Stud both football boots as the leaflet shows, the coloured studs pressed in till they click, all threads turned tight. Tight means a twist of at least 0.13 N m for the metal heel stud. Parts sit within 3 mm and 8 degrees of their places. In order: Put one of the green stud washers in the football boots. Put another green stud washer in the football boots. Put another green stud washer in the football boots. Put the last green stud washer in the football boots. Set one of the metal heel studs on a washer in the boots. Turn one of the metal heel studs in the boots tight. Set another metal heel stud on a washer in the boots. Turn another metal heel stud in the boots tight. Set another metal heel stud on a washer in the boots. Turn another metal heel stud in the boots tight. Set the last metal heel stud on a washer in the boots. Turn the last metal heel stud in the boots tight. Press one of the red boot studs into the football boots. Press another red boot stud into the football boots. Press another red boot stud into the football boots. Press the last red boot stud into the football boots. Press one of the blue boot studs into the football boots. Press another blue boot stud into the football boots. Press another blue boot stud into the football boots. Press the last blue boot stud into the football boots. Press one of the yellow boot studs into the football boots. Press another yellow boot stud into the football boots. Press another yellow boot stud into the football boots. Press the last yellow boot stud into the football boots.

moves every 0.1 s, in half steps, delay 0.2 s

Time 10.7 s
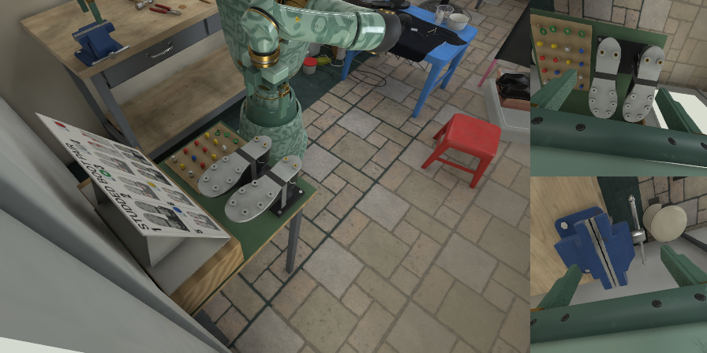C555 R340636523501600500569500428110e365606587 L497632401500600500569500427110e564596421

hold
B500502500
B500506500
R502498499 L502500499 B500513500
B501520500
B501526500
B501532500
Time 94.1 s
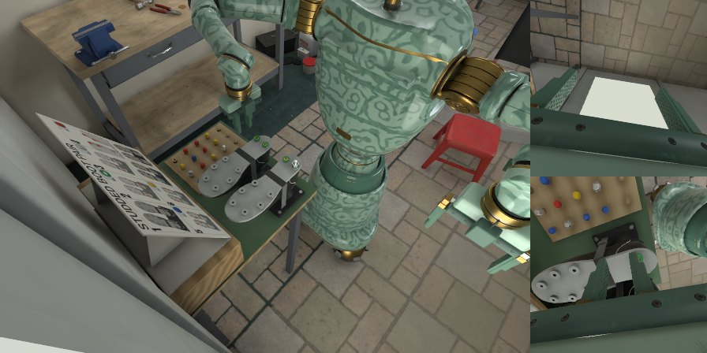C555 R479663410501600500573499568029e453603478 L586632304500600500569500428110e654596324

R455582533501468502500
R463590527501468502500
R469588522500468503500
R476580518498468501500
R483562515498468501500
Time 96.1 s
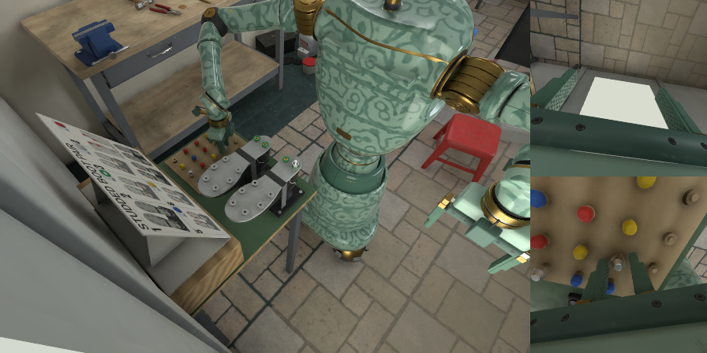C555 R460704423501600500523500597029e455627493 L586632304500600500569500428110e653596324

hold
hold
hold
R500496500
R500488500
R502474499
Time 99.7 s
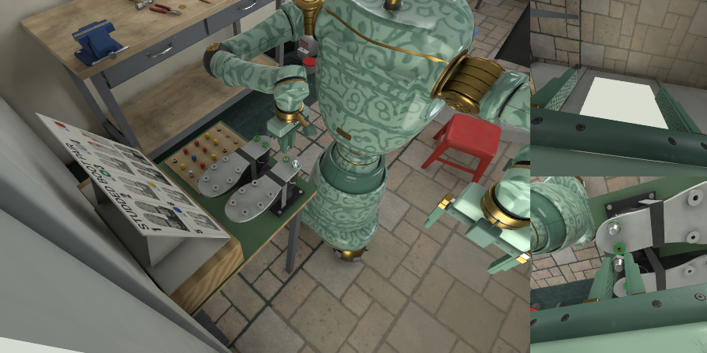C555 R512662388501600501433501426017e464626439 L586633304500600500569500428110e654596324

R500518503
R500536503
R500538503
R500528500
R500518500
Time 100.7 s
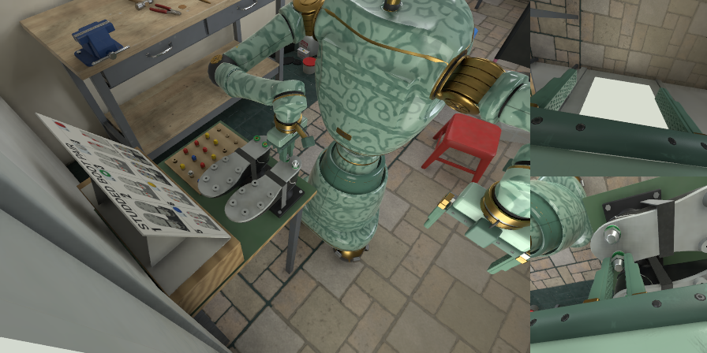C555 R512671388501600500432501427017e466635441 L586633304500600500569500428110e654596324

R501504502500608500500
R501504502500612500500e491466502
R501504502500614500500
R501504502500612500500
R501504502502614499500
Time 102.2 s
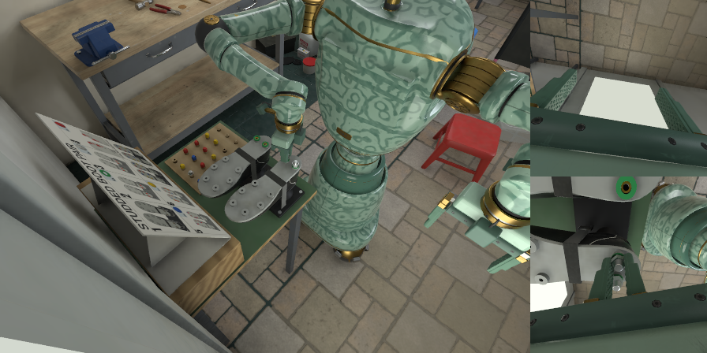C555 R512672388500600500550500587017e462607440 L586632304500600500569500428110e653596324

R503504500500612500500
R503504500502612499500
R503504500499614498500
R503504500499612498500
R502504499499614498500
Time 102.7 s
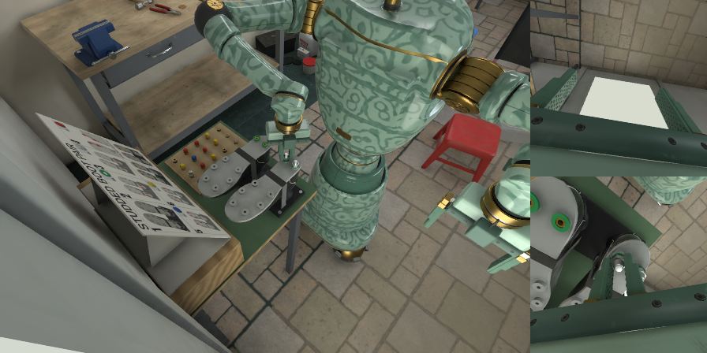C555 R512672388500600501600500501017e464597439 L586632304500600500569500428110e653596324

R502504499499614498500
R500502500499604498500
R500498500499566498500e509482498
R503492500
R502492499500504500500
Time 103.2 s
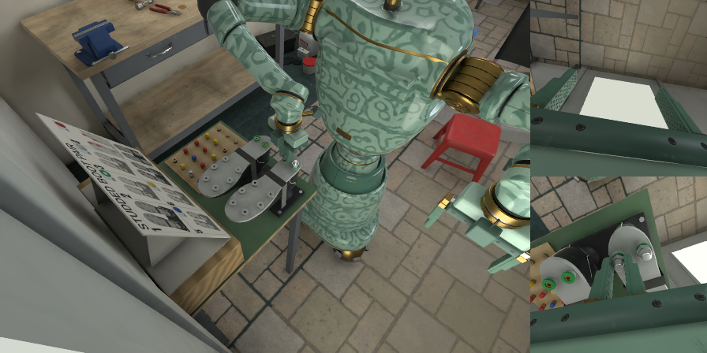C555 R512672388500600500556500417017e469586438 L586632304500600500569500428110e653596324

hold
hold
hold
R502492499499500498510
R502492499499500498509
R501492502500500500500
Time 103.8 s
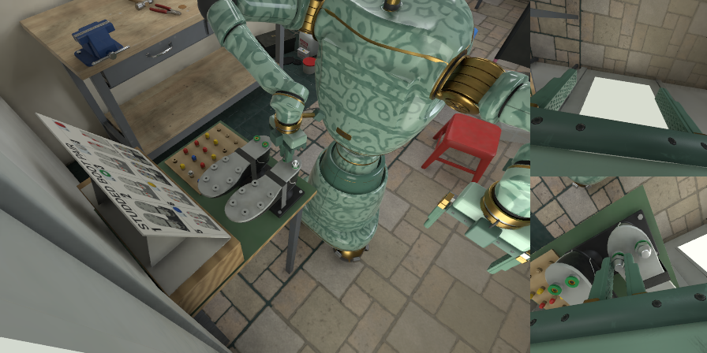C555 R512672388500600501552501415017e469585438 L586632304500600500569500428110e653596324

hold
R500500503500492500500
R501500502500456500500
R501500502500416500500
R501498502500396500500
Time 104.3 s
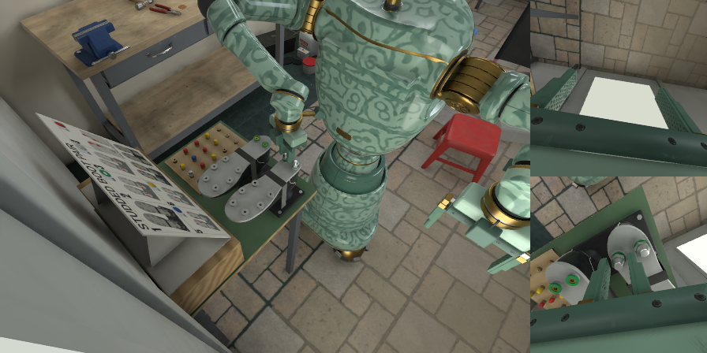C555 R512671388500600500554500416026e469585438 L586632304500600500569500428110e654596324

R500498500500392500500
R500498500501392502500
R501498502501392502500
R501498502500394500500
R500500500500392500500e490544503
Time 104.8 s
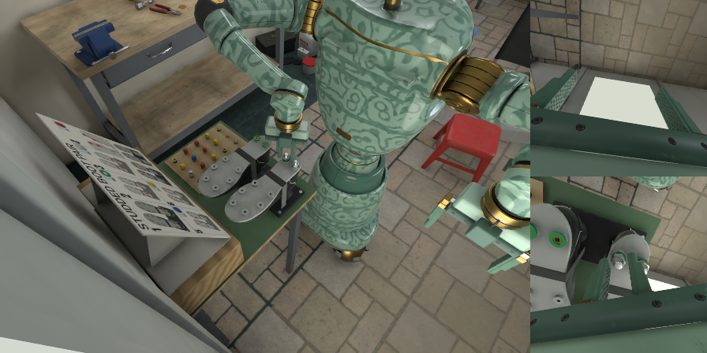C555 R512670388501600501600499491026e465594439 L586632304500600500569500428110e654596324

R500500500500392500500
R501498502500392500500
R501498502498392501500
R501502502498392501500
R500502500500392500500
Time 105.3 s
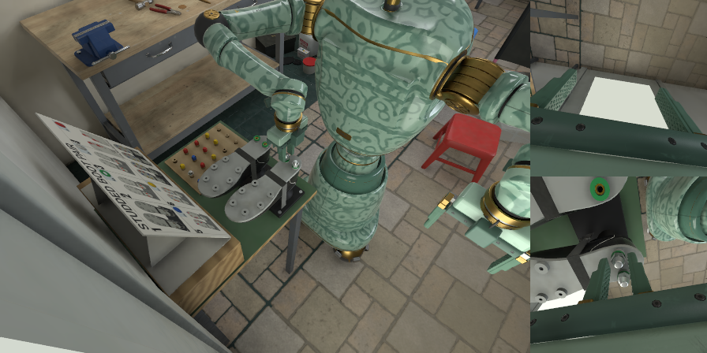C555 R512670388501600501561499579026e462605440 L586632304500600500569500428110e653596324

R500502500500392500500e498544504
R501502502500392500500
R501502502498394501500
R500502500498394501500
R500502500500392500500e504542499
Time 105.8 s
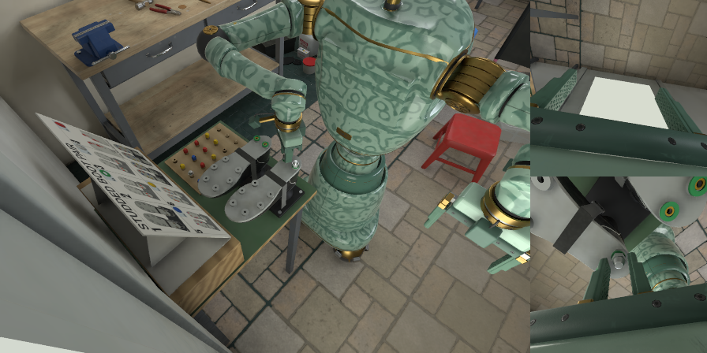C555 R512670388501600501465500594026e462615441 L586632304500600500569500428110e654596324

R501500502500394500500
R501500502498392501500
R501500502498394501500e510540500
R501502502501392502500
R500502500501392502500
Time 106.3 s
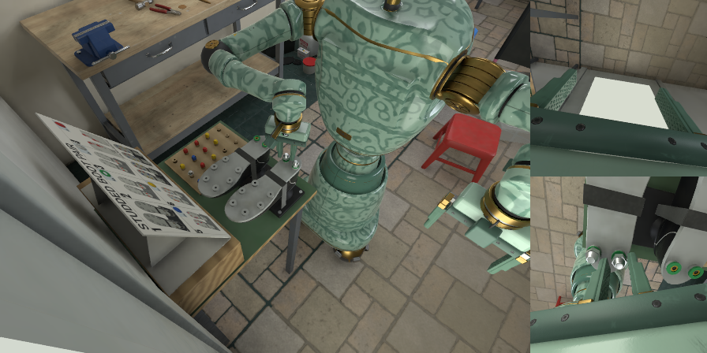C555 R512671388501600500402501521026e463625441 L586632304500600500569500428110e654596324

R500502500500394500500e512542499
R500502500500392500500
R501502502500400500500
R501500502500438500500
hold
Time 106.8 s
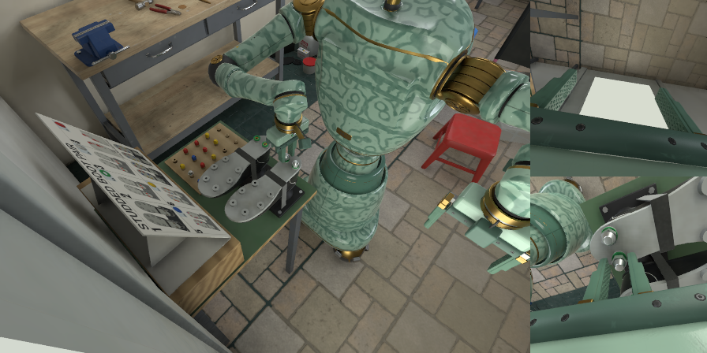C555 R512671388501600500431501428026e466636440 L586633304500600500569500428110e654596324

hold
R500500500500500500474
hold
hold
hold
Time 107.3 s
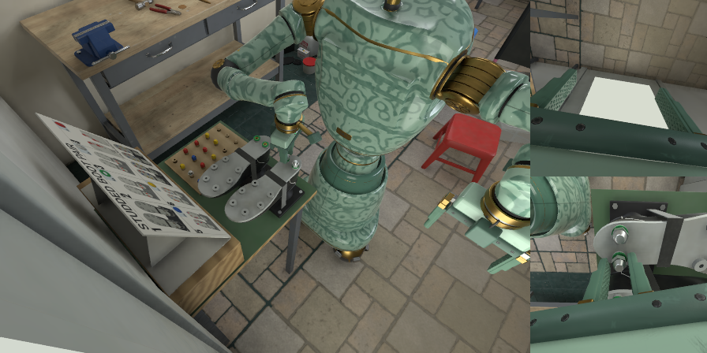C555 R512671388501600500453501412020e467639440 L586632304500600500569500428110e653596324

R501498502500508500500
R501498502500546500500e496490501
R501498502500586500500
R501498502500604500500
R501498502500608500500
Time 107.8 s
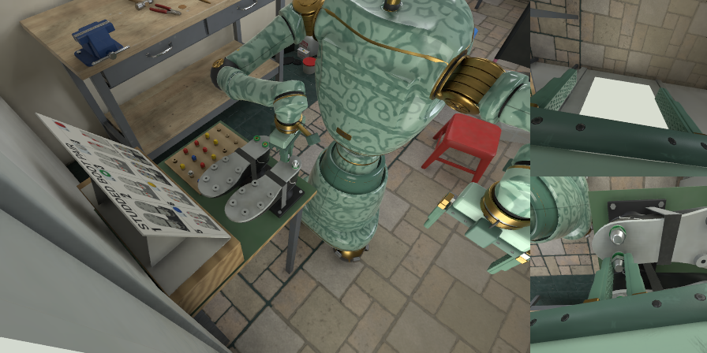C555 R512671388501600500441501419017e467638440 L586633304500600500569500428110e653596324

R502498503500608500500e488464501
R502498503500608500500
R502498503500606500500
R502498503500608500500
R502498503502610499500
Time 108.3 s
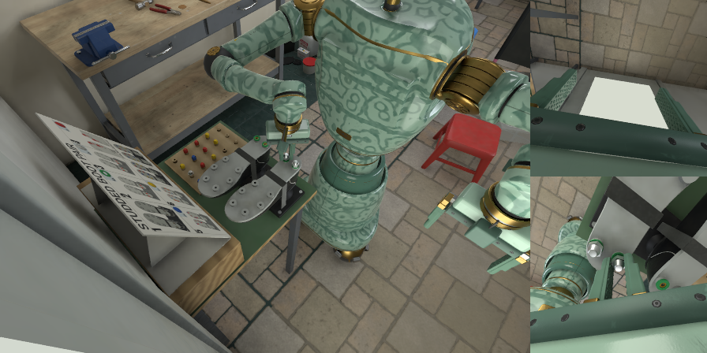C555 R512671388501600500400501505017e463628441 L586633304500600500569500428110e653596324

R502498503502608499500e497466500
R504498502500606500500
R504498502500606500500
R504498502500610497500
R504498502500608497500
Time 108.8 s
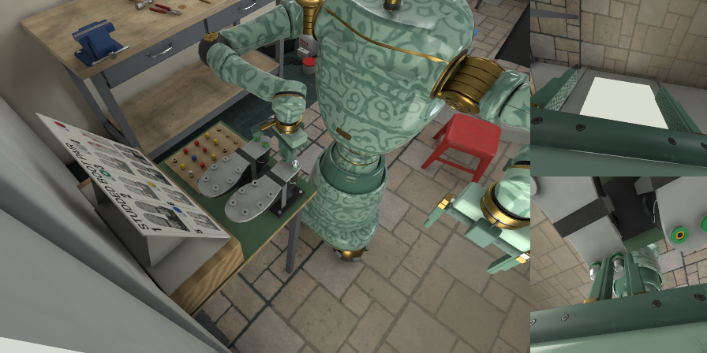C555 R512672388500600500450500587017e462618441 L586632304500600500569500428110e654596324

R504498502500608500500
R503498500500606500500e502468496
R503498500499606498500
R503498500499608498500
R503498500499608498500
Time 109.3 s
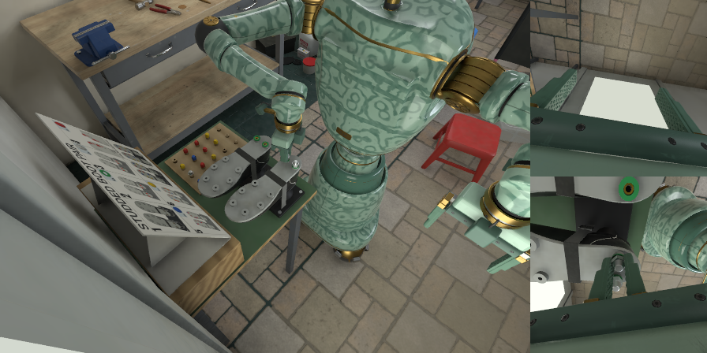C555 R512672388500600500548500588017e462607440 L586632304500600500569500428110e653596324

R503498500499608498500
R502498499500608500500
R502498499500606500500
R502498499499606498500
R502498499499608498500
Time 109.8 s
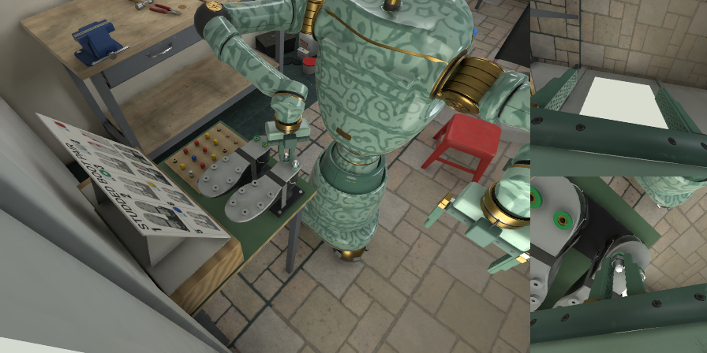C555 R512672388500600500600500506017e464597439 L586632304500600500569500428110e653596324

R502498499500608500500
R502498499500600500500e514470495
R500498500500564500500
R500498500500524500500
hold
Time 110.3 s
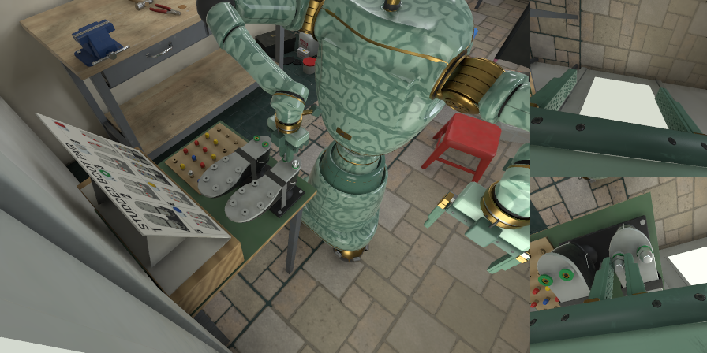C555 R512672388500600501561500421017e468587438 L586632304500600500569500428110e653596324

hold
R500498500500500500510
R500498500500500500509
hold
hold
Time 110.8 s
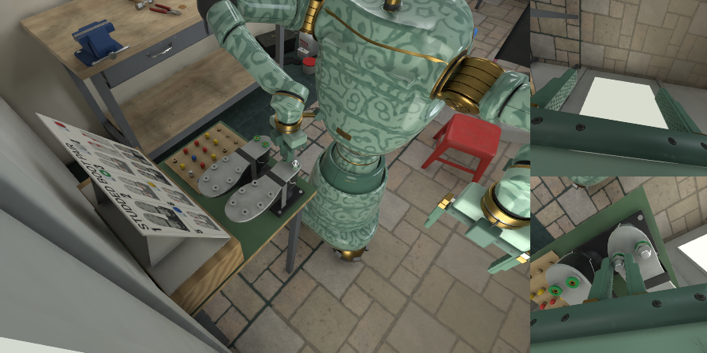C555 R512672388500600501552500415027e468587438 L586632304500600500569500428110e654596324

R501500502500492500500
R501500502500454500500
R500498500500414500500
R500498500500396500500
R501498502500392500500
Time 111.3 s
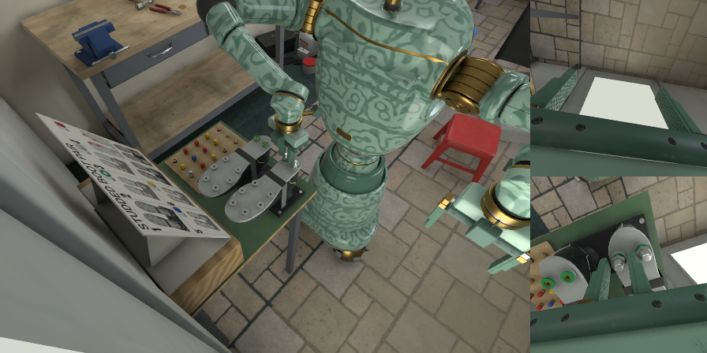C555 R512672388500600501570500429026e468588438 L586632304500600500569500428110e654596324

R501498502500394500500
R501498502500394500500
R500498500500392500500
R500498500500392500500
R501498502498392501500
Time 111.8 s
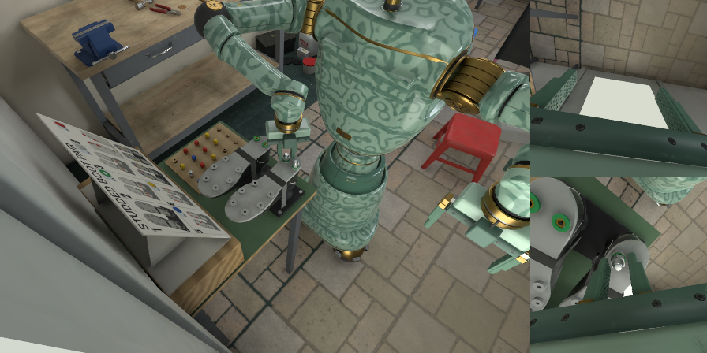C555 R512671388501600501598499521026e464598439 L586632304500600500569500428110e654596324

R501498502498394501500e496542501
R500498500500392500500
R500498500500394500500
R501498502500394500500
R501500502498392501500
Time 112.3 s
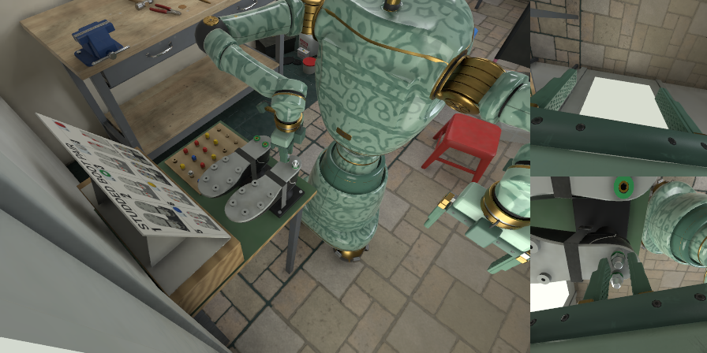C555 R512671388501600500535499594026e462608440 L586632304500600500569500428110e654596324

R500500500498392501500
R500502500500390500500e503544500
R501502502501392502500
R501502502498392501500
R501500502498392501500
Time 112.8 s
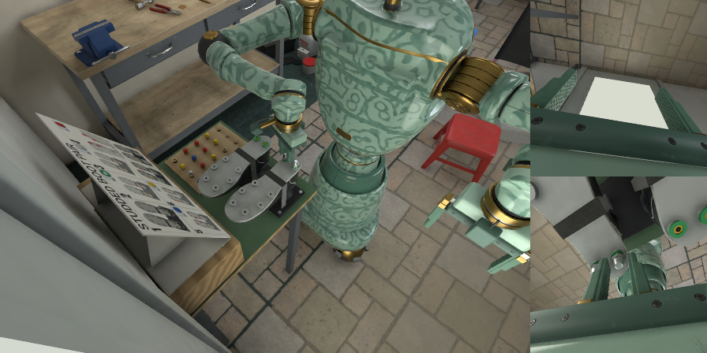C555 R512671388501600501439500579026e462618441 L586632304500600500569500428110e653596324

R500502500500394500500e507542500
R500502500500394500500
R500502500500394500500
R501500502500394500500e513540498
R501500502500394500500
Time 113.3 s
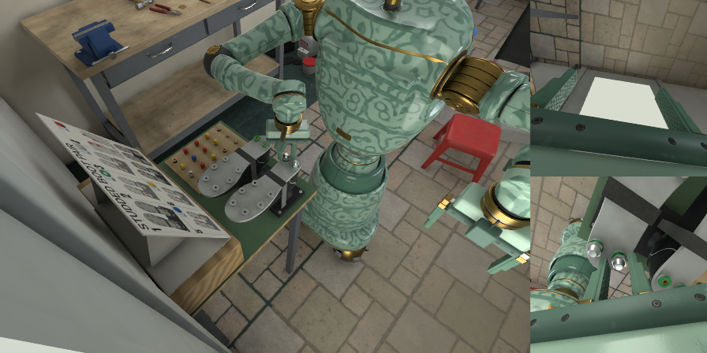C555 R512671388501600500400501490026e464628441 L586633304500600500569500428110e653596324

R501502502498392501500
R501502502498400501500
R500500500500438500500e504506499
R500500500500478500500
hold
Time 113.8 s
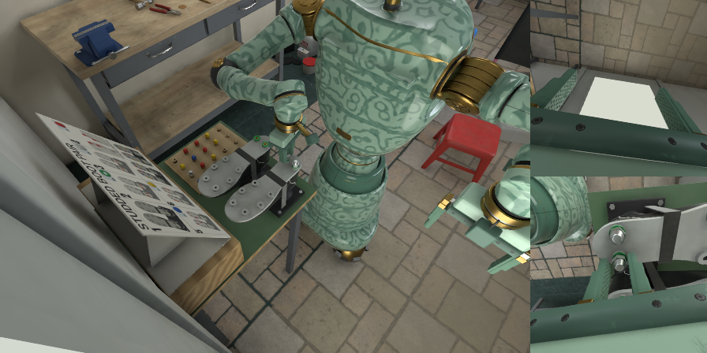C555 R512671388501600500449500414026e467638441 L586632304500600500569500428110e653596324

R501500502500500500474
hold
hold
hold
R501498502500508500500
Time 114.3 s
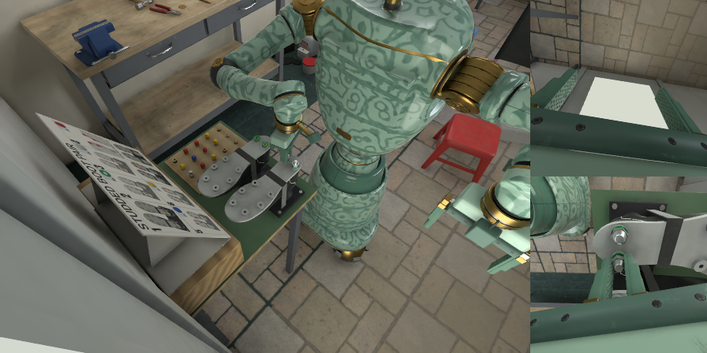C555 R512672388501600500453500412017e467638441 L586633304500600500569500428110e654596324

R501498502500546500500
R501498502500586500500
R501498502500604500500
R501498502500608500500e487462499
R501498502502608499500
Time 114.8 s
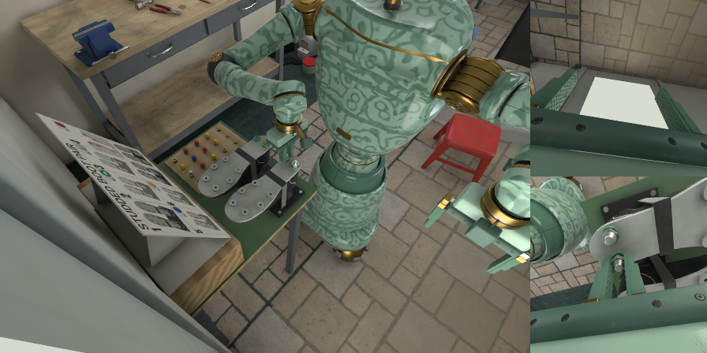C555 R512672388501600500421500439017e465634441 L586632304500600500569500428110e653596324

R502498503502608499500
R502498503500608500500e494464499
R502498503500606500500
R502498503502608499500
R504498502502608499500
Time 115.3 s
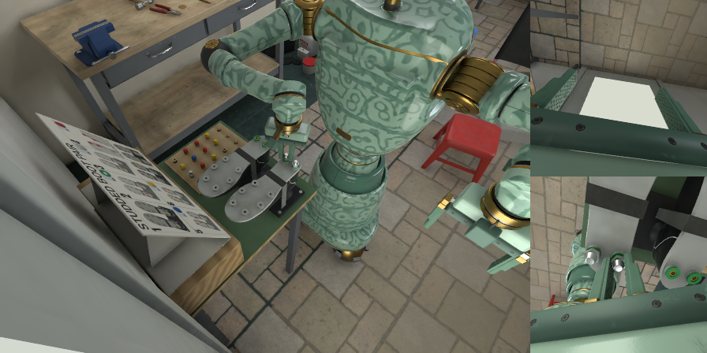C555 R512672388500600500406500535017e463624441 L586632304500600500569500428110e653596324

R504498502502606499500
R504498502502608499500
R504498502500608500500e500468497
R504498502500606500500
R503498500499606498500
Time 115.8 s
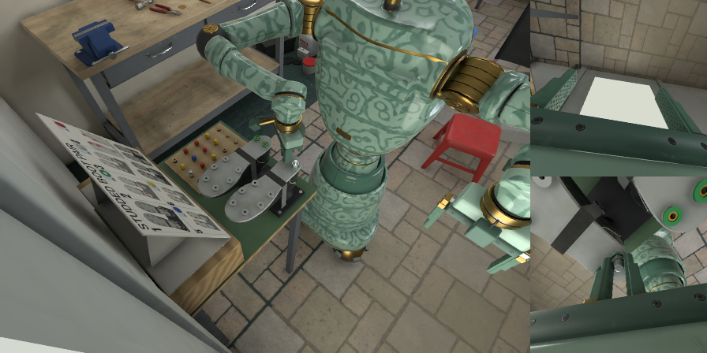C555 R512672388500600500480500598017e462613441 L586632304500600500569500428110e653596324

R503498500499608498500
R503498500499606498500
R503498500499608498500
R503498500499608498500
R503498500500608500500
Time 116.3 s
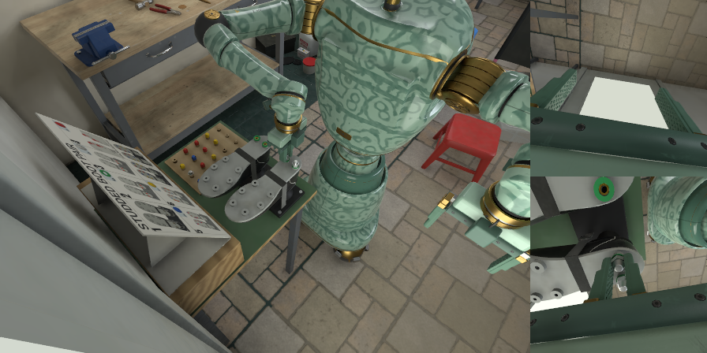C555 R512672388500600500571500570017e463604440 L586632304500600500569500428110e653596324

R503498500500606500500
R503498500499606498500
R502498499499608498500
R502498499499610498500
R502498499500608500500e514468495
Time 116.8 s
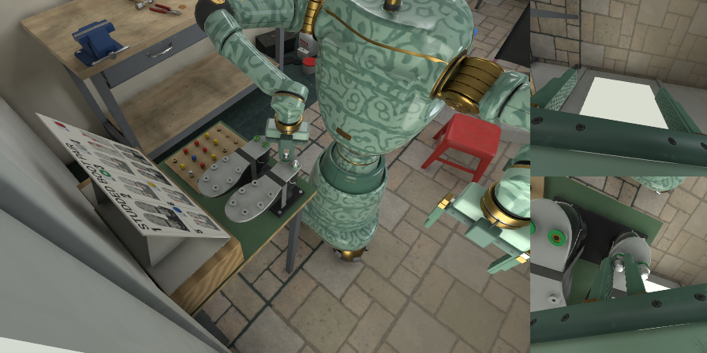C555 R512672388500600500597500477017e465593439 L586632304500600500569500428110e653596324

R502498499500600500500
R500498500500564500500
R500498500500522500500
hold
hold
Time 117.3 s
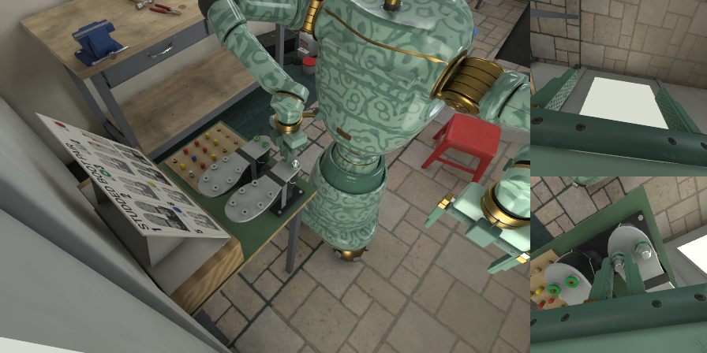C555 R512672388500600501552501415017e469585437 L586632304500600500569500428110e653596324

R500498500500498500510
R500498500500498500509
hold
hold
R501500502500494500500
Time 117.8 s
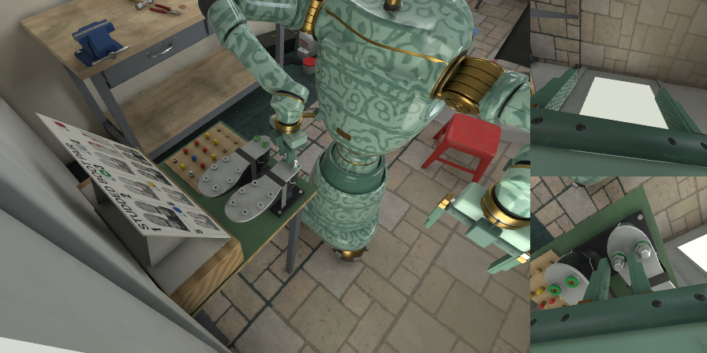C555 R512672388500600501553501415026e469585437 L586632304500600500569500428110e654596324

R501498502500456500500
R501498502500414500500
R500498500500396500500
R500498500500394500500
R500498500500392500500
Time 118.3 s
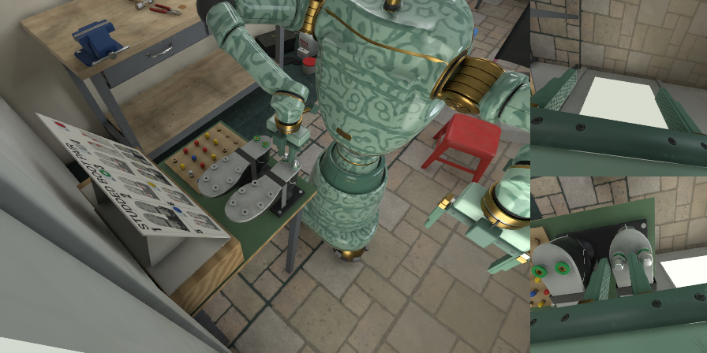C555 R512672388500600500583500444026e467588438 L586632304500600500569500428110e654596324

R501498502500392500500
R501498502500392500500
R501498502500394500500
R500498500500392500500
R500498500498394501500
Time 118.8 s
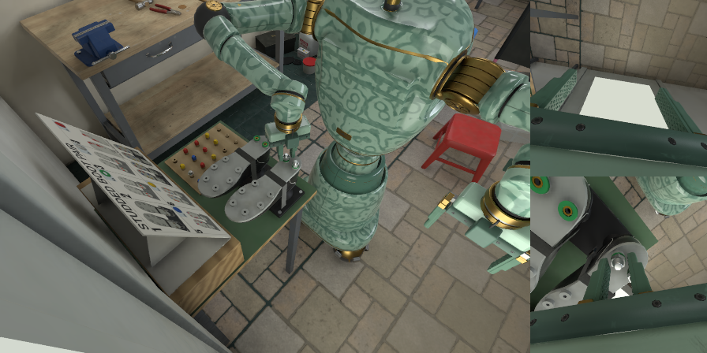C555 R512671388501600501591499540026e464598440 L586632304500600500569500428110e653596324

R501498502498392501500
R501498502500390500500e495542504
R500500500501390502500
R500500500500392503500
R501500502500394500500
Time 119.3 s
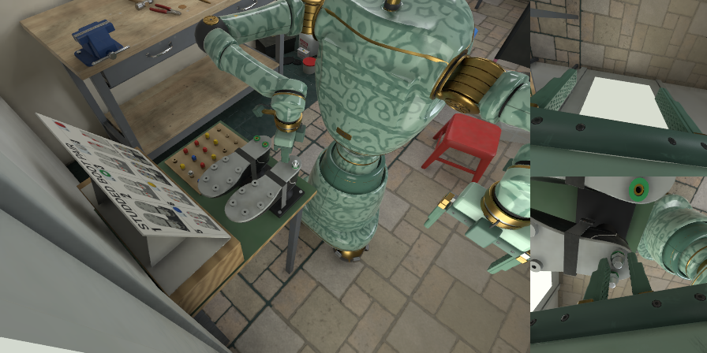C555 R512671388501600501514499599026e462608440 L586632304500600500569500428110e654596324

R501500502500394500500
R501502502500394500500e501544502
R501502502500392500500
R500502500500392500500
R500502500498392501500
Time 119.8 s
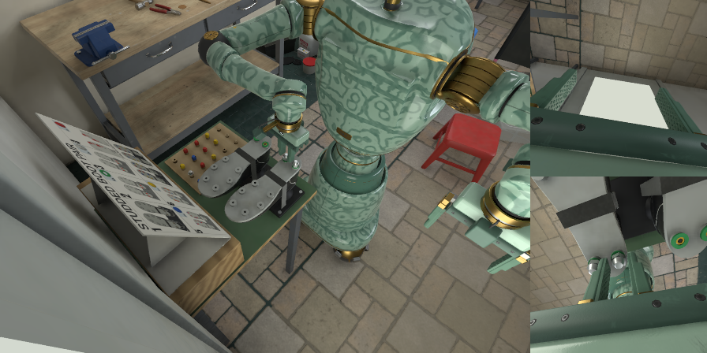C555 R512671388501600501425500566026e462618441 L586633304500600500569500428110e654596324

R501502502498394501500
R501500502500392500500e510544500
R500500500500392500500
R500502500500392500500
R501502502500392500500
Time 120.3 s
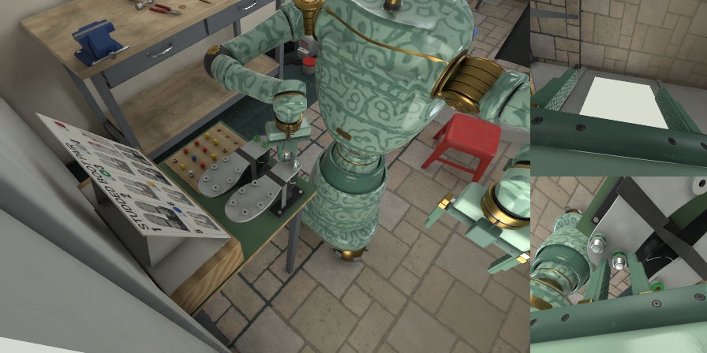C555 R512671388501600500404501471026e464629441 L586632304500600500569500428110e654596324

R501502502500400500500e513538498
R501500502500438500500
R500500500500478500500
hold
R500500500500500500474
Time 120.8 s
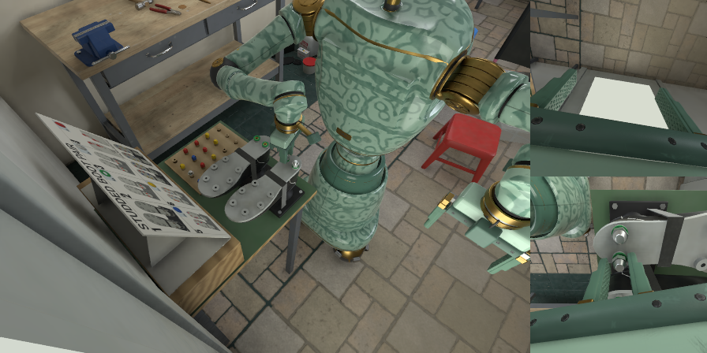C555 R512672388501600500452501412026e467638441 L586633304500600500569500428110e654596324

hold
hold
R501498502
R501498502500508500500
R501498502500546500500
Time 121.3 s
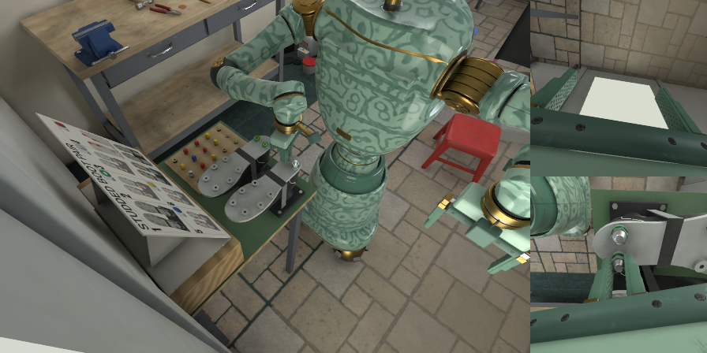C555 R512672388501600500453501412017e467638441 L586632304500600500569500428110e653596324

R501498502500586500500
R501498502501604502500e488464501
R501498502501606502500
R501498502500608500500
R501498502500608500500
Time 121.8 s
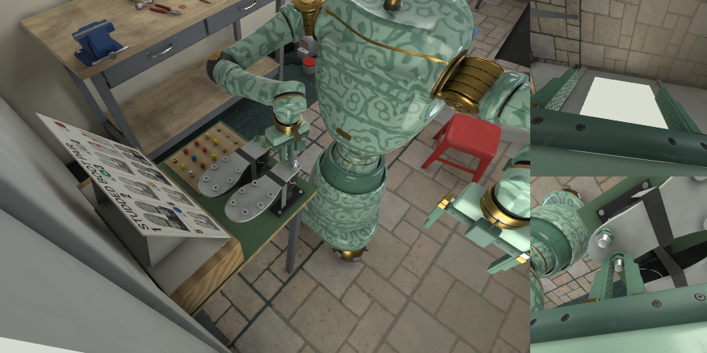C555 R512672388501600500410501456017e465633441 L586632304500600500569500428110e653596324

R502498503500610500500
R502498503500608500500e494466499
R502498503502608499500
R502498503502608499500
R504498502502608499500
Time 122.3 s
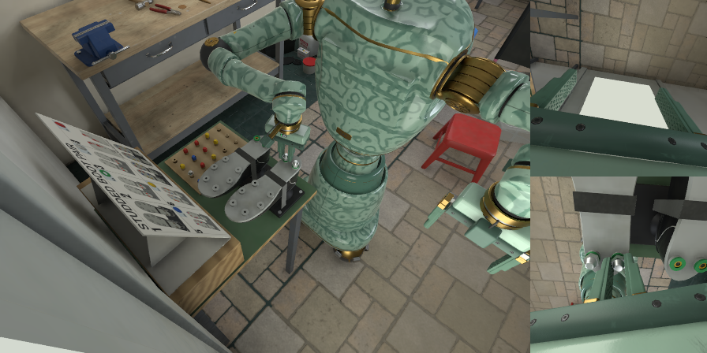C555 R512672388500600500415500552017e462623441 L586633304500600500569500428110e653596324

R504498502500608500500
R504498502500610500500
R503498500502606499500e500470497
R503498500500606497500
R503498500499608498500
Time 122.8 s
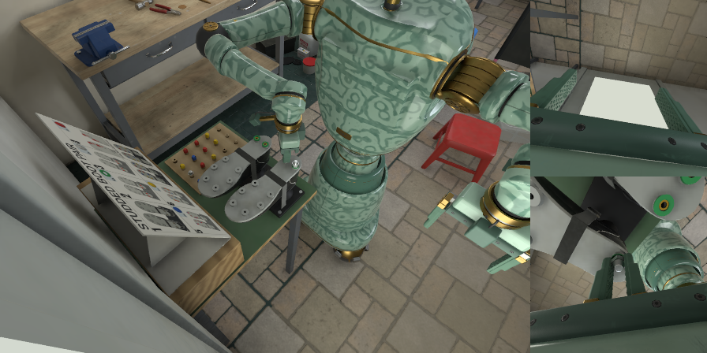C555 R512672388500600500499500600017e462612440 L586632304500600500569500428110e653596324

R503498500500608500500
R503498500500608500500
R503498500500608500500
R503498500500606500500
R503498500500608500500
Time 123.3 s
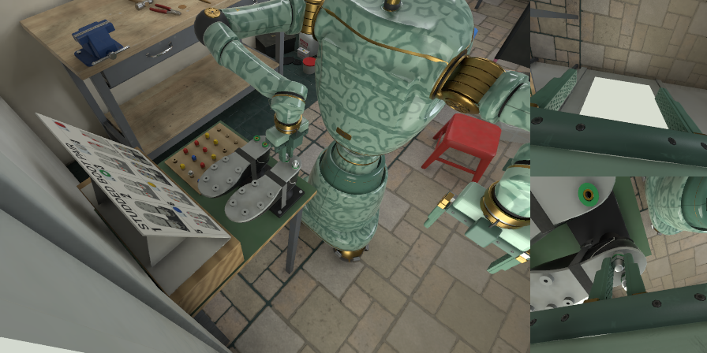C555 R512672388500600500584500554017e463602440 L586632304500600500569500428110e653596324

R503498500500608500500
R502498499499608498500
R502498499499608498500e512470496
R502498499500606500500
R500498500500600500500
